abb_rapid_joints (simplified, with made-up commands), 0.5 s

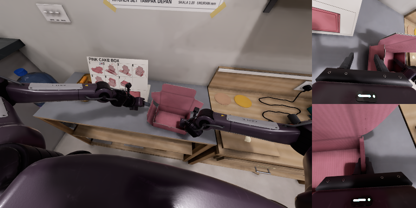R joints 71 39 -107 111 -50 -56 151, 468 -118 23, 56 -3 -83, -6 -100 0, 9. L joints 92 68 -120 119 -26 -14 132, 486 176 101, 46 -40 -79, -5 -90 43, 62. Torso joints 755. Base. Head 13 54. Camera 125 17 656, 57 13 -81, 22 -98 0
T_ROB_R: MoveAbsJ [70.8,39.1,-107.0,111.1,-49.7,-56.1,150.8], v10, fine, tool0;
T_ROB_R: g_MoveTo 9.4;
T_ROB_L: MoveAbsJ [92.0,67.9,-120.3,118.8,-25.7,-14.2,132.1], v10, fine, tool0;
T_ROB_L: g_MoveTo 62.5;
Set_torso [755.1];
Set_base [0.0,0.0,0.0];
Set_head [12.6,54.3];

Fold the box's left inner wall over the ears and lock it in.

T_ROB_R: MoveAbsJ [70.7,38.9,-107.8,111.0,-48.3,-57.1,150.1], v10, fine, tool0;
T_ROB_R: g_MoveTo 8.4;
T_ROB_L: MoveAbsJ [83.8,61.9,-119.7,120.7,-12.8,-25.8,130.9], v150, fine, tool0;
T_ROB_L: g_MoveTo 53.5;
Set_base [0.0,-0.1,0.0];
